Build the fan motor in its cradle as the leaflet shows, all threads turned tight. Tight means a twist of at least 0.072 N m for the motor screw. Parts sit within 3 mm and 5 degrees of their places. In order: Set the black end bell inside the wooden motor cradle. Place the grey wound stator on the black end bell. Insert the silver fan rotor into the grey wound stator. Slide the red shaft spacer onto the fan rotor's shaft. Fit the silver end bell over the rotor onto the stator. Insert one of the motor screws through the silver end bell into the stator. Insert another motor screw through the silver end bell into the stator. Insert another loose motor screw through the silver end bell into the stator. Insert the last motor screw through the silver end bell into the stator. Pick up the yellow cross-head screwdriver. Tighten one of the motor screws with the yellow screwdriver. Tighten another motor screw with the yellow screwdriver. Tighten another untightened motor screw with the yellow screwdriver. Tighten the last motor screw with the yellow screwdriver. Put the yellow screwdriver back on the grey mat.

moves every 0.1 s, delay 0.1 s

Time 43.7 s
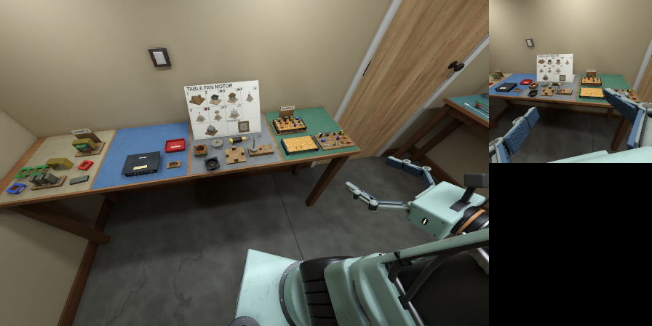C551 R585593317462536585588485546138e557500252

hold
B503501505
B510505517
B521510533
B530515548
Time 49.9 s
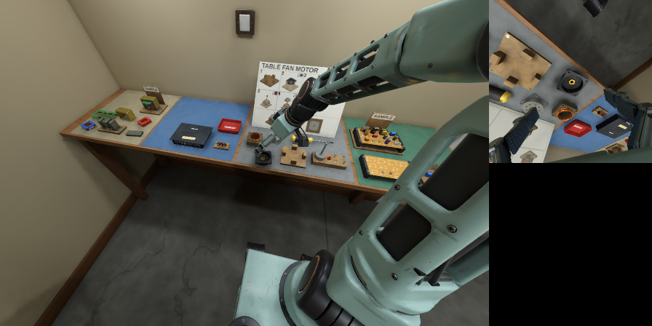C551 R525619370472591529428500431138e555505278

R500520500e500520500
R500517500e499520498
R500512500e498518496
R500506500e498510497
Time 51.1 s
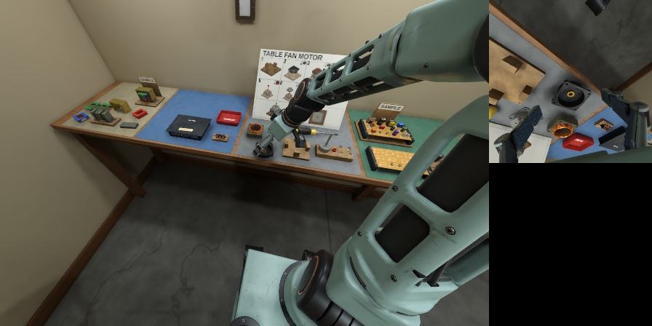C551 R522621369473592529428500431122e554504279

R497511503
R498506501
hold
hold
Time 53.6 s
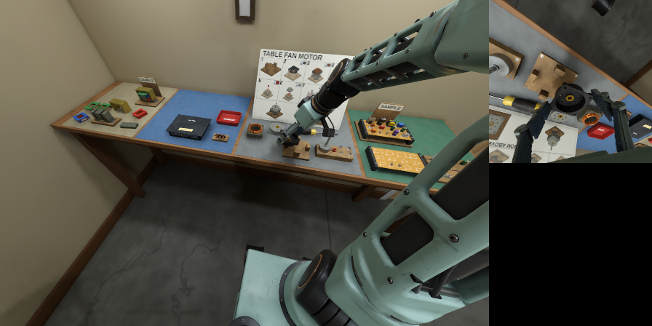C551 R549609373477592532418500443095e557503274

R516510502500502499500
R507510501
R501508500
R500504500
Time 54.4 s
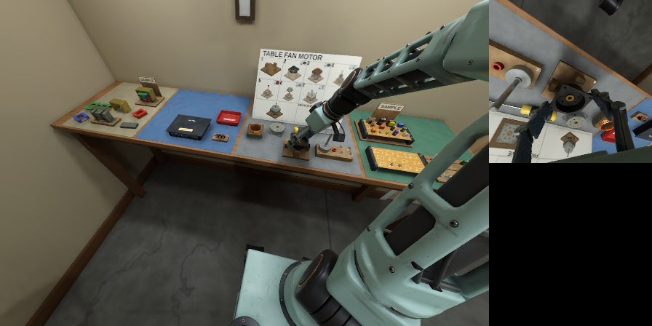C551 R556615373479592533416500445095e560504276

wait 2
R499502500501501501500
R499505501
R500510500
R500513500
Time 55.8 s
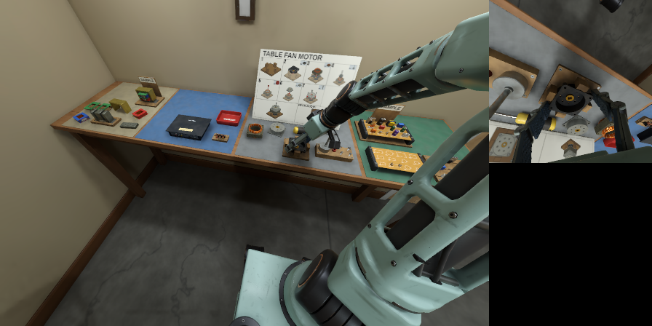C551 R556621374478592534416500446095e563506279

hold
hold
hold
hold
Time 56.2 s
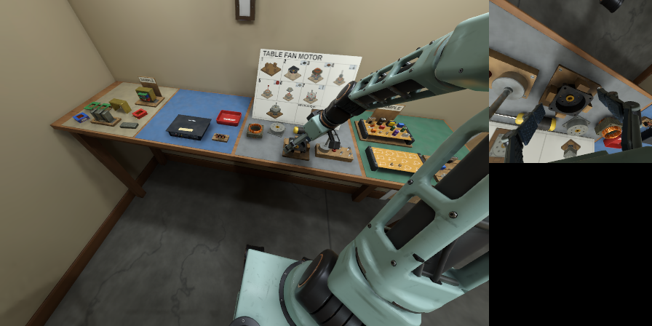C551 R556622374478592534416500446117e563506279

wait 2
R498487500500502500477
R495474502500506500500
R484469505500511499500
R473472509499515499500
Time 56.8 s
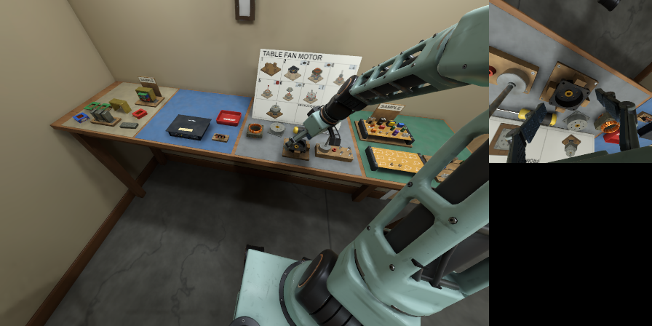C551 R554615374481592535413500451099e557503275

R464478512500517499500
R460485514500518499500
R458492515501518500500
R457495516502519500500
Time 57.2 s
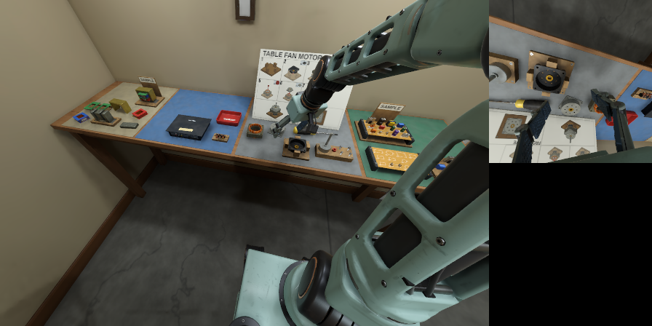C551 R538606379491592539403502475095e547502275

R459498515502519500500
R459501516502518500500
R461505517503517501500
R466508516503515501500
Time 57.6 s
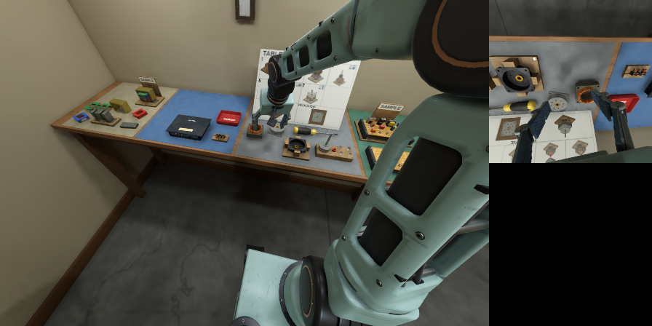C551 R520605386502591542400502501095e539504282

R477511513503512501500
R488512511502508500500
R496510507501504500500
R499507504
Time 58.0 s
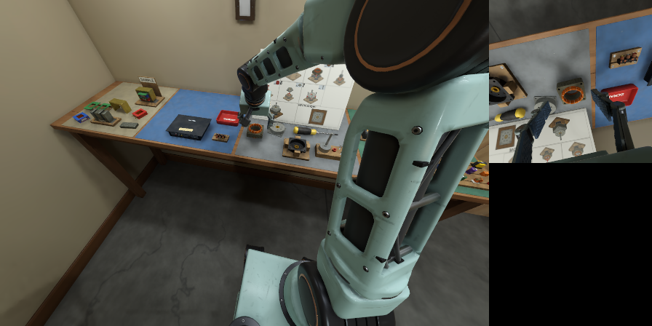C551 R511610392509589544401501517095e534507289

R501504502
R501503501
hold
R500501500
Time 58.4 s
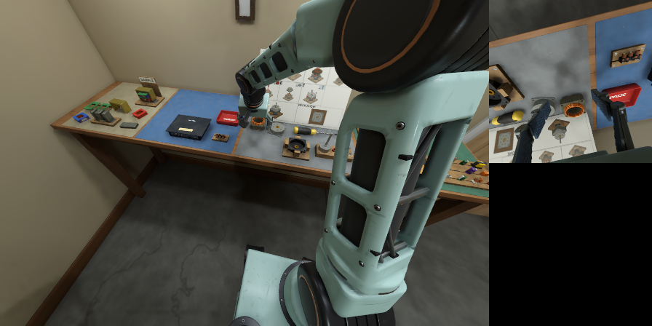C551 R511612392509589544401501517095e534508290

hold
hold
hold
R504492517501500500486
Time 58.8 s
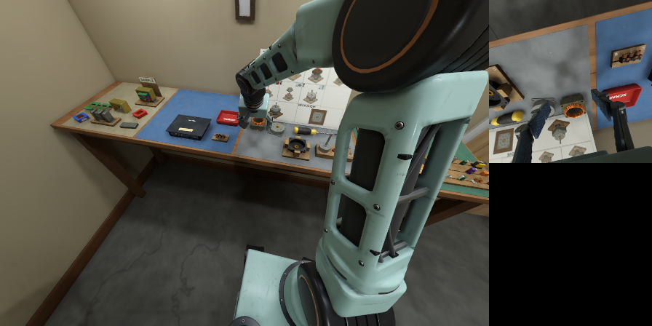C551 R511612392509589544401501517095e534508290

R508486532502501501500
R509492532502501501500
R506502522
R503506513502500500500
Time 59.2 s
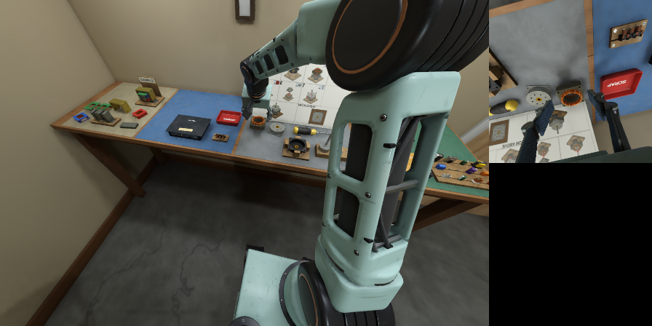C551 R514609404508588546402500518081e535511297

R502506506
R500504502
hold
R500501501
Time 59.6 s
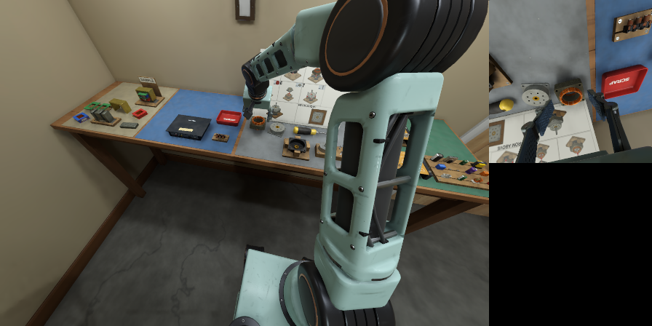C551 R515611406508588547402500518081e535512298

hold
R500501500
hold
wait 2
R501507504
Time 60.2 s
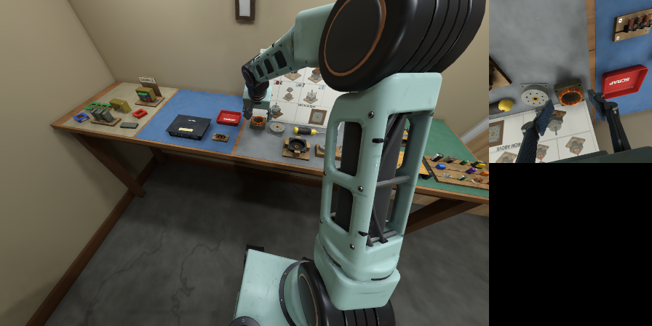C551 R515611406508588547402499518081e535512298

R502515508
R502518509
R501516508500501500500
R501512507
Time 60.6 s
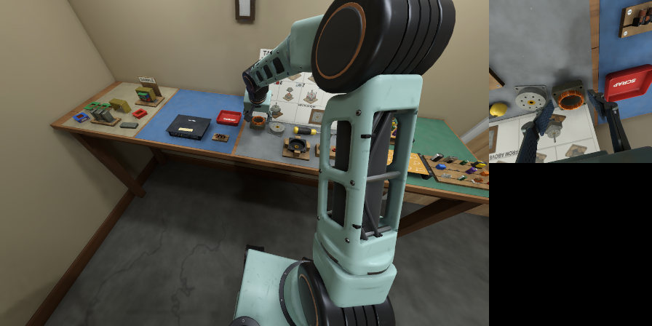C551 R515618410508588547402499519081e534516303

R501509505e503505507
hold
hold
hold
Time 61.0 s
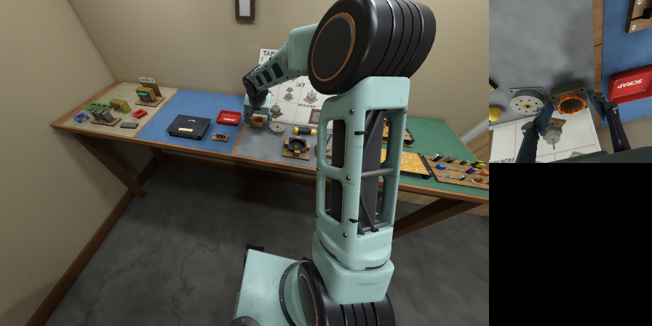C551 R516620411509588547402499519081e535517305

R500500500500500500460
R500500500500500500460
R500500500500500500460
R500500500500500500460
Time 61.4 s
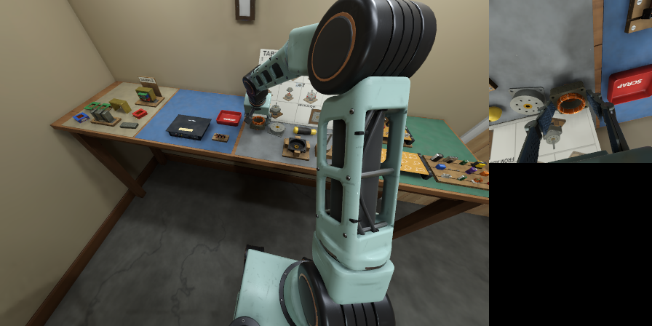C551 R516620411509588547402499519072e535517305

R500500500500500500490
R500500500500500500490
R500500500500500500490
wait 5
R501486499
R503472496
R510460490
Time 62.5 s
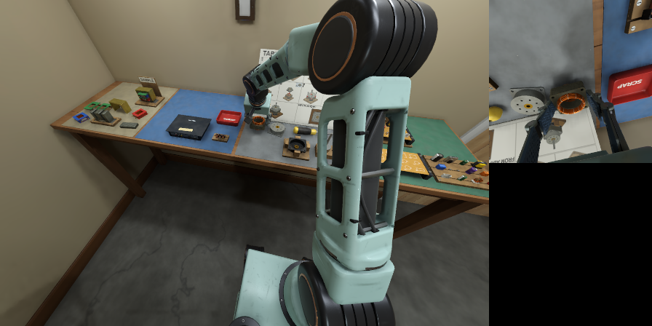C551 R516617410509588547402500519072e536515302

R517460482
R524465475
R529473471500501500500
R532483468
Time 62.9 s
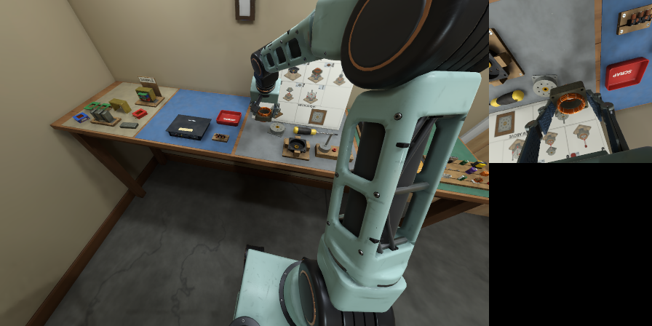C551 R524602402509588547402499519072e540507288

R533489466
R535494465
R535498465
R534504466499501500500
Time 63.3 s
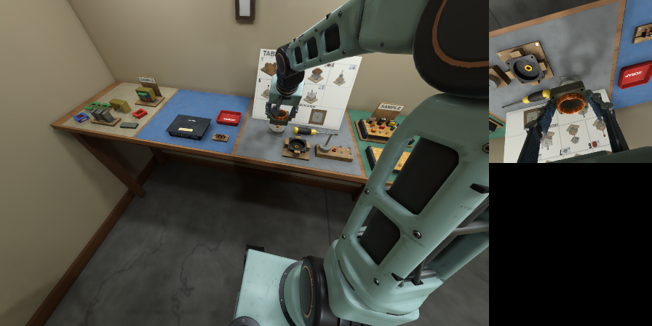C551 R539598388509588547402499519072e543501273

R532509467
R527514473
R521517478500501499500
R513517486
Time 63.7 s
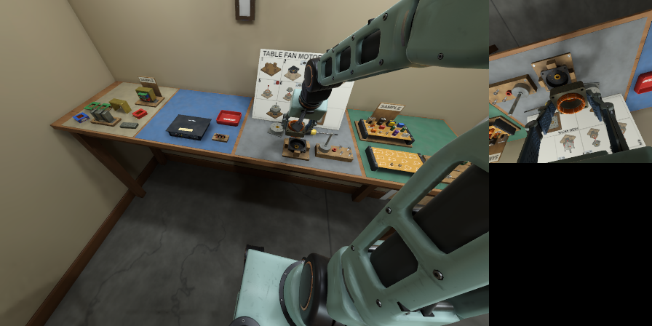C551 R552603375509588547402499520072e543500265

R506514493
R502511498
R500507500
R499503500
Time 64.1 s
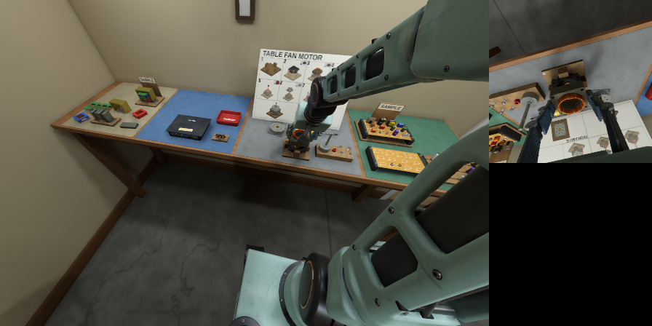C551 R554609372510588547402500521072e544500266

R500501499
R500501499
hold
hold
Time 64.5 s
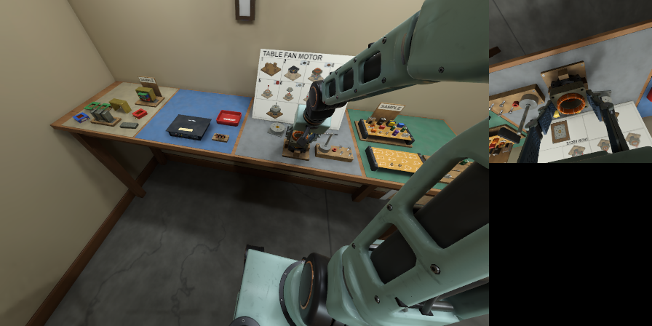C551 R554611372510588547402500521072e544500267

hold
hold
R500501500500501500500
R501503500
R501505500
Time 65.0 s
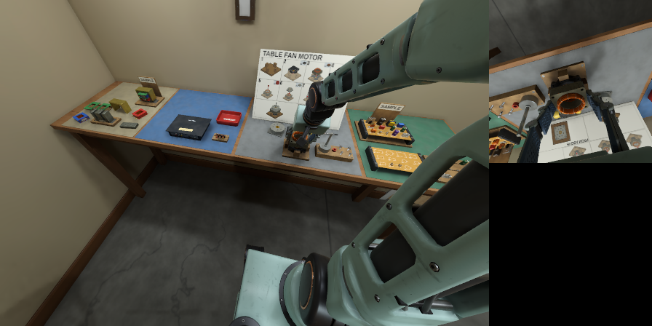C551 R554612372510588546402500522072e544500268

R500505500
R500505500
R500504499
R500503499
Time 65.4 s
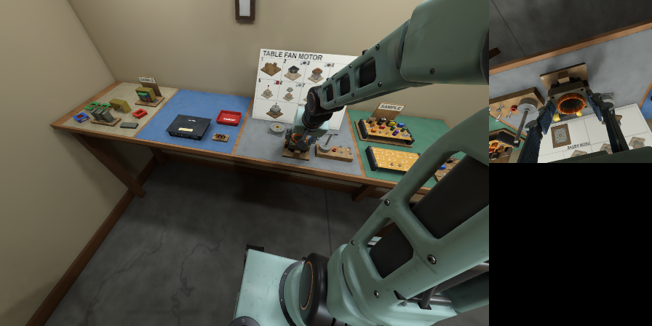C551 R555614372510588546402500522072e544500269

R500501500
R500500500
hold
hold
R500500500500500500518
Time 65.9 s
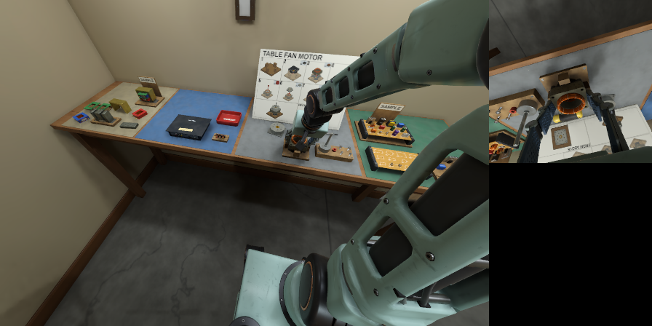C551 R555615372510588546402500522072e544501270

hold
hold
hold
hold
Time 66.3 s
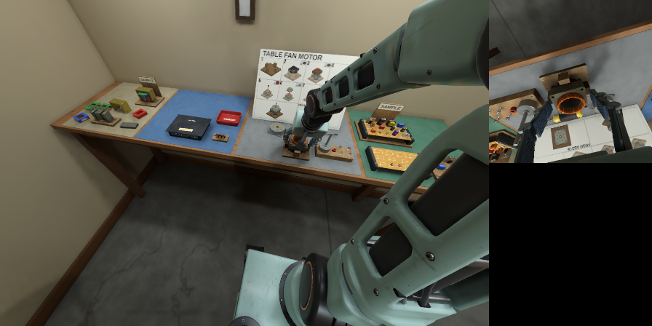C551 R555615372510588547402500522090e544501270

hold
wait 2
R500490500
R501479500500500500460
R505469497499500501460
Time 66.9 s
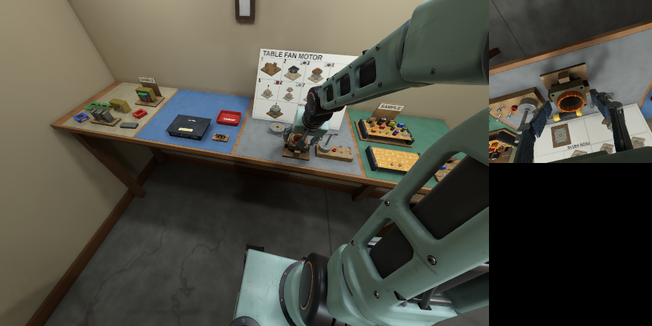C551 R555610372510588547402500522090e544500267

R511466494498500501460
R521466490498500501460
R531471487497500501460
R539480486497500501472
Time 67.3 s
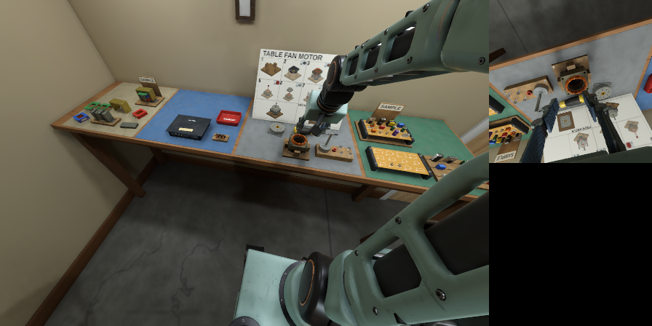C551 R564597368509590544402499522043e542499259

R541490487497500500500
R537505493498500500500
R529518500498500500500
R518520505498500500500
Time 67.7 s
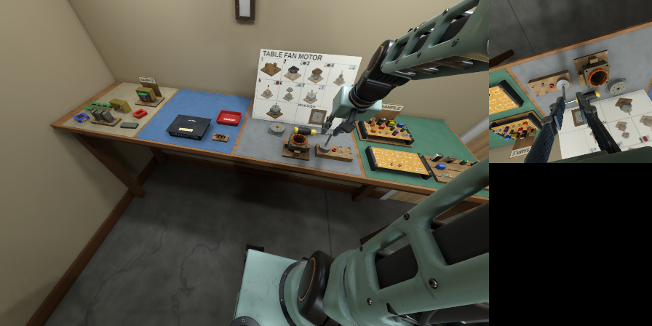C551 R579598365508591540402499521030e545499262

R508515505
R502510504
R500507503
R500504502
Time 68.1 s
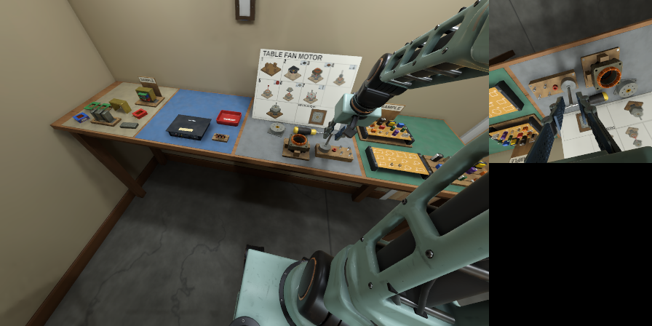C551 R581603367508592539402499521030e548500266

R500503501
hold
R500501501
hold
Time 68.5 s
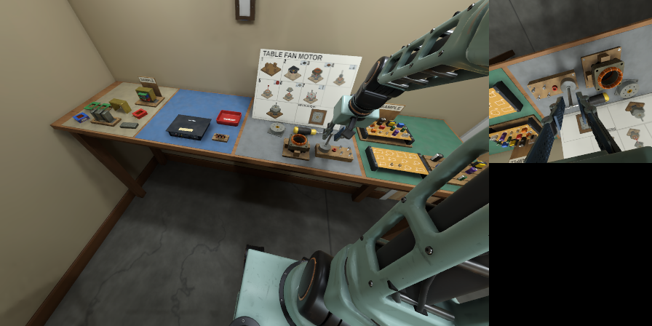C551 R581604367508591540402500521030e548500266

hold
hold
R501506502
R502511505
R502510505
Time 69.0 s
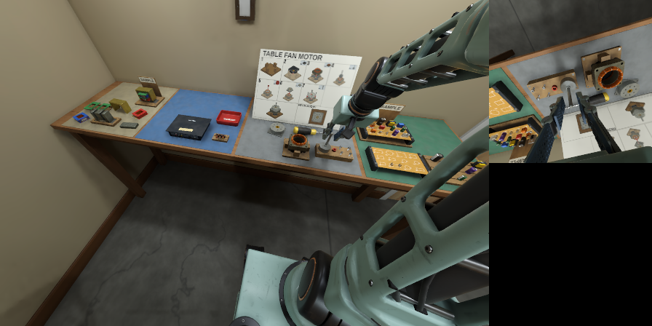C551 R581605368508591540402500522030e549501268

R501504503
hold
R500501500
R500501500500500500470
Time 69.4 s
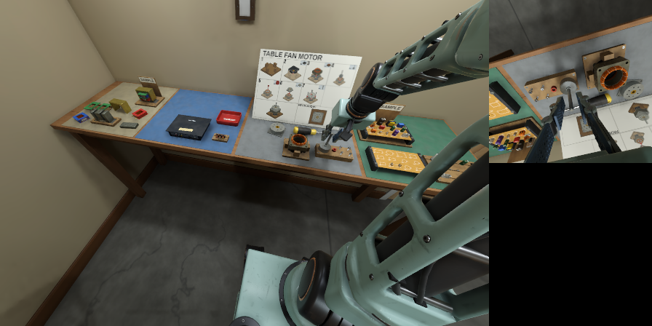C551 R582607369508591540402500522030e550501269

hold
hold
hold
hold
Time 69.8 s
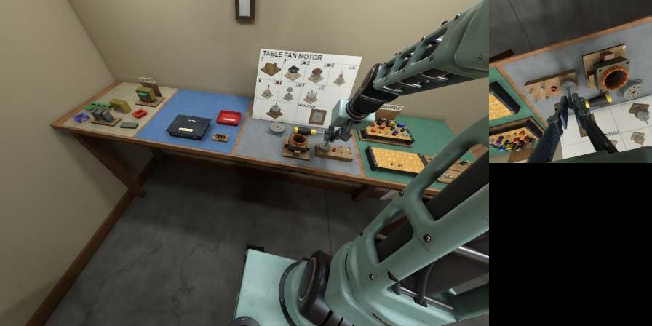C551 R582607369508591540402499522007e550501270

hold
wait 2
R500493500
R500486500
R500481500
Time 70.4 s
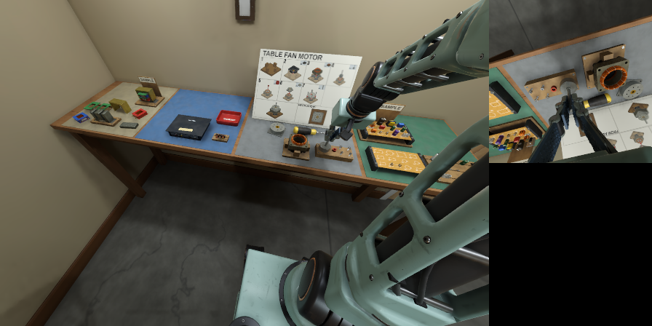C551 R582605369508591540402499522007e549501268

R498481500500501500500
R490478502499507499500
R480476504499513499500
R472477505499516500500
